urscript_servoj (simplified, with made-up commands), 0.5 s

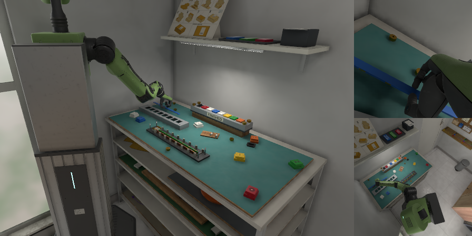R joints 21 32 63 -64 60, 537 -517 862, 5 2 -100, 41 -91 0, 4, tips 18 33 106, 19 60 108, 6 44 63, -10 42 56. Torso joints 808. Base. Camera -1065 -313 1483, 90 -16 -40, -17 -98 1
servoj([0.3670, 0.5595, 1.0993, -1.1194, 1.0536])
rq_move(245)
set_thumb([0.018, 0.033, 0.106])
set_index([0.019, 0.060, 0.108])
set_middle([0.006, 0.044, 0.063])
set_ring([-0.010, 0.042, 0.056])
set_torso([0.808])
set_base([0.000, 0.000, 0.0000])

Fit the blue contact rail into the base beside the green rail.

servoj([0.3685, 0.5561, 1.0833, -1.1047, 1.0530])
rq_move(255)
set_thumb([0.018, 0.040, 0.103])
set_index([0.020, 0.051, 0.104])
set_torso([0.846])
set_base([0.000, 0.000, 0.0005])
